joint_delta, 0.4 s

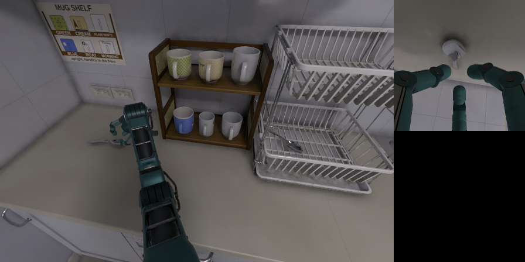R joints -20 51 76 0 -81 -114, 665 302 69, 16 69 -71, -88 43 22, 26, tips 0 -22 153, 18 11 152, -18 11 152. Torso joints 521. Base. Head -1 41. Camera 114 -2 573, 75 -2 -66, -2 -100 0

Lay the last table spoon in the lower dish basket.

R461534387463582540501t500500500i500500500m500500500 B500500500
